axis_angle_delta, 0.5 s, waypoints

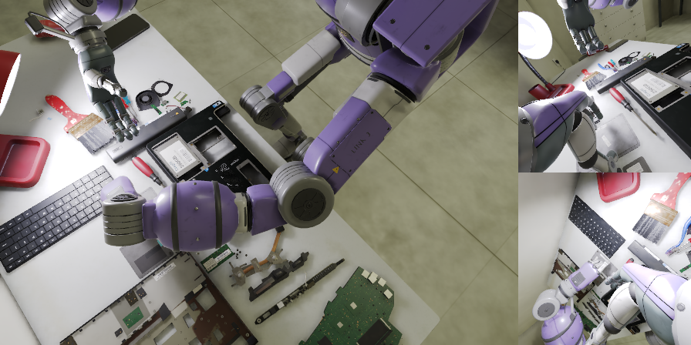R 550 -108 206, 0 100 0, 26 0 -97, 96, tips 15 -12 123, 21 106 124, 4 106 125, -13 107 122. L 613 -21 22, -12 2 -99, 2 100 2, 41, tips 15 -8 117, 15 -85 118, 6 -43 74, -10 -40 66. Base. Camera 655 340 788, -35 -30 -89, -76 65 8

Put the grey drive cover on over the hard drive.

right position: 0.0 0.0 0.0; thumb: 0.0 0.0 0.0; index: 0.0 0.0 0.0; ring: 0.0 0.0 0.0
left position: 0.0 0.1 -1.9; rotation: -0.58 0.46 -0.67 0.7; gripper: 4.1; thumb: 0.0 0.0 0.0; index: 0.0 0.0 0.0; middle: 0.0 0.0 0.0; ring: 0.0 0.0 0.0
base: 0.0 0.0 0.0
